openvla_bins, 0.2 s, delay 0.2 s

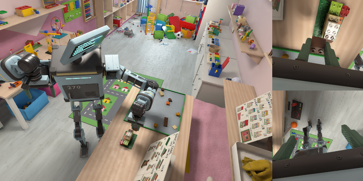R -516 29 914, -8 76 65, -98 7 -19, 110. L -4 263 1163, -8 75 66, -94 -28 21, 31. Base. Camera 1081, 8 -76 -65

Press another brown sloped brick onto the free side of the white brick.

128 128 128 128 128 128 255 116 140 125 128 128 128 0 128 128 128
